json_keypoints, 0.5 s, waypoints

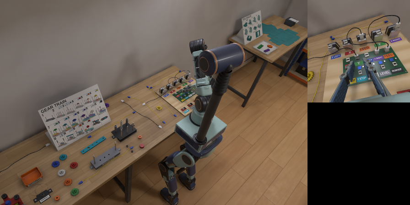R 378 -267 76, 67 3 -75, 2 -100 -2, 32. Base. Camera -468 1003 1384, 48 -52 -71, -66 -75 9
{"arm": {"points": [298.3, -269.9, 165.9, 377.7, -240.9, 76.9, 378.6, -292.8, 75.9]}, "base": [0.0, 0.0, 0.000]}

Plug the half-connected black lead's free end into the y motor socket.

{"arm": {"points": [315.2, -291.7, 244.4, 373.8, -262.6, 140.5, 375.0, -314.5, 139.6]}, "base": [-0.3, 0.0, 0.000]}
